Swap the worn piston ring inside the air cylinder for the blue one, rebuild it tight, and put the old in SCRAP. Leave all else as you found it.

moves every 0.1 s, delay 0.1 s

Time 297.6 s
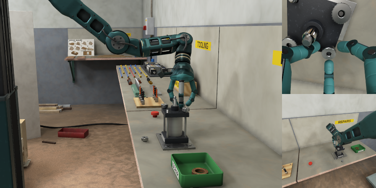C512 R538572565500600500518500598036t500473652i522513652m477513652e476514575

R497474500500493500500i501501500
R492464498500488501500
R486463497500484500500
R478472495500483500500
R469486493500483500500
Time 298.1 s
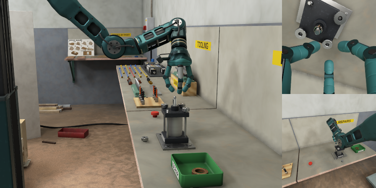C512 R533556564501600500496500600037t500473652i523513652m477513652e470520574

R461501490500483500500
R458514490500482501500
R459524490500482501500
R463532491500482501500
R469539493500483500500
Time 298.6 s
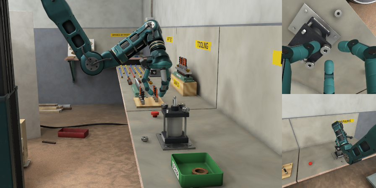C512 R512564560500600500463500593037t500473652i523513652m477513652e447536570

R476544494500484500500
R482548496500485500500
R487549497500486500500
R491548498500487500500
R495543499500489500500
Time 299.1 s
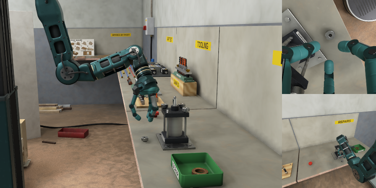C512 R502589558499600500439500579037t500473652i523513652m477513652e427542568

R498532500500492499500
R499520500500495499500
R500509500
hold
hold
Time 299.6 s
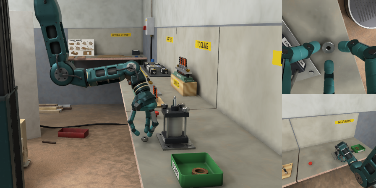C512 R502599558500600500433500574037t500473652i523513652m477513652e424542568

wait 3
R500499500
hold
hold
R501507500
R501514501
R501515501
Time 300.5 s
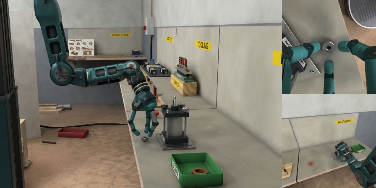C512 R502600558500600500433500574037t500473652i523513652m477513652e424542568

R500511500
R500506500
hold
hold
hold
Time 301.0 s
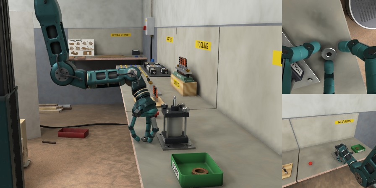C512 R502604558500600500433500574037t500473652i523513652m477513652e425542568

Rt500504500i497498500m504498500
hold
Rt500504500m504498500
Rt500504500i497498500m504498500
Rt500504500i497498500m504498500
Rt500504500m504498500
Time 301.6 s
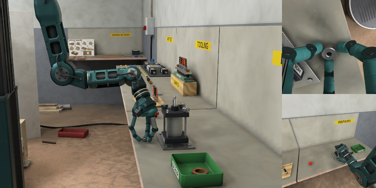C512 R502604558500600500433500574026t500479652i519511652m482510652e424542568

Rt500504500i497498500m504498500
Rt500501500i499500500m501499500
Rt500504498i495497498m506497497
Rt500508496i489494495m511494494
Rt500511495i486492493m514492492
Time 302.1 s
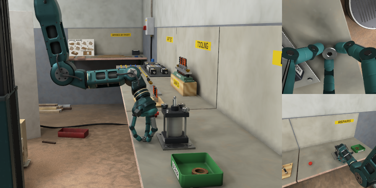C512 R502604558500600500433500574022t500481652i518510652m484509652e424542568

hold
Rt500508497i490494495m511494495
Rt500506497i492496496m508495496
hold
hold
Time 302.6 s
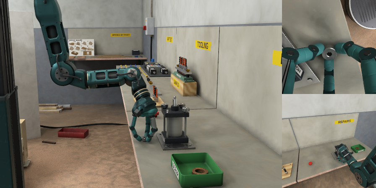C512 R502604558500600500433500574021t500482652i517510652m484509652e424542568

R501487500500497500500
R502472499500495500500
R506459497500492500500
R511452495500489501500
R518451492500488501500t500508497i491494495m510494495
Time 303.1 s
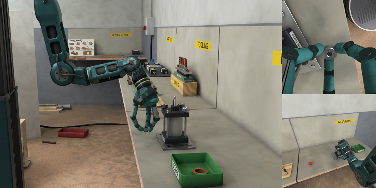C512 R505588557500600500425500566021t500482652i517510652m484509652e426542567

R523453489500489500500t500509496i489494494m511493494
R527456487500490500500t500510496i488493494m513493493
R529460485500490500500
R529470485500489500500
R525482488500488500500
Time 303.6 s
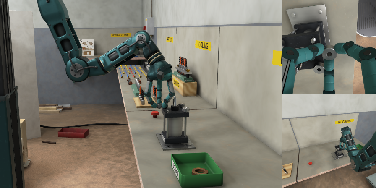C512 R519567550500600500413500549020t500482652i517510651m485509652e444537564

R517498492500489500500t500506497i493495497m508495496
R508510496500491500500
R502510499
Ri492495496
hold
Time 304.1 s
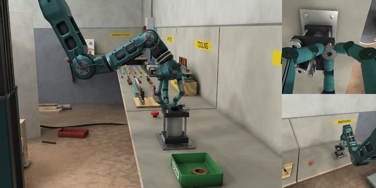C512 R523568547499600500407500538021t500482652i517510652m484509652e447535562

R500500500
R500501500
R500504500
R500507500
R500509500
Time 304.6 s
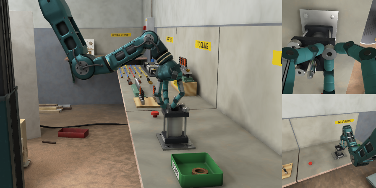C512 R524570547500600500408500538021t500482652i517510652m484509652e446536562

R500509500
R500506500
Rt500507497i491494495
Rm509495496
Rt500506498i492495496m508495496
Rt500504498i494496497m506496497
Rt500501499i498499499m502499499
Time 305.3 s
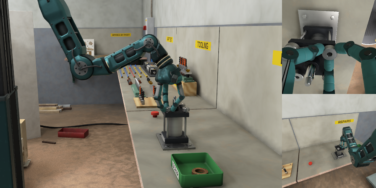C512 R523572547500600500408500538024t500481652i519511652m483510652e445536563

Rt500499500i501500500m499500500
Rt500499500m499501500
Rt500498500i501501500m498501500
Rt500498500i502501500m498501500
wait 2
R498500500t500498500m498501500
R491500503
R484500504
R483500497
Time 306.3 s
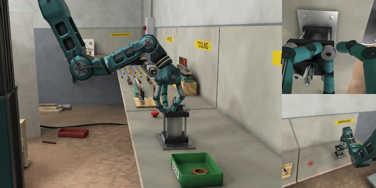C512 R522572548500600500408500538032t500474653i521512652m480511652e442537563

R485501487t500505499
R494502483t500509498
R505501486t500509498
R515499493t500503499
R521500501t500499500
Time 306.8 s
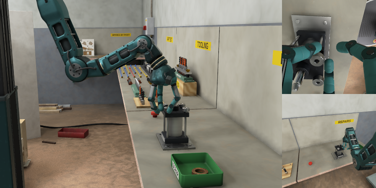C512 R519572542500600500408500538030t500478652i521512652m480512652e443537561

R526499503i500500501
R528499502
R515501506m510494497
R501501513m510494497
R495499517
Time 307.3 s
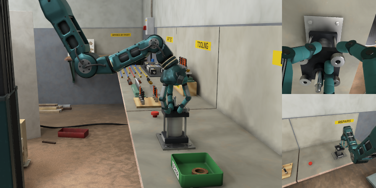C512 R528573545499600500407499538030t500476652i521512653m480511652e449534562

R495499517
R493500516i498499499m498501501
R490501514i494497497m497502501
R488501509i492495497
R487500503i491495497m497502501
